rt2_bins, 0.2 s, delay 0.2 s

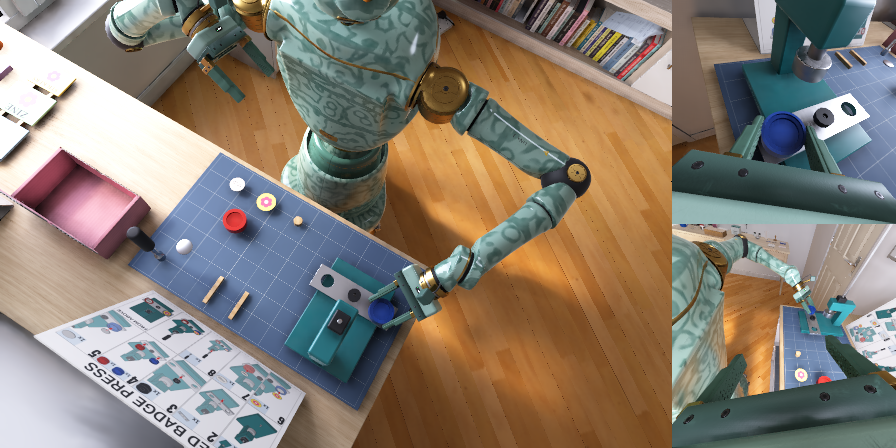R 335 -95 1141, 11 87 -48, 93 8 36, 110. L 549 357 897, 65 -46 -60, -57 -82 1, 55. Base. Camera 760 278 1815, -34 -11 -93, -49 87 8

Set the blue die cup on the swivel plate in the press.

0 128 128 128 128 128 128 0 128 128 128 128 128 128 97 128 128 128
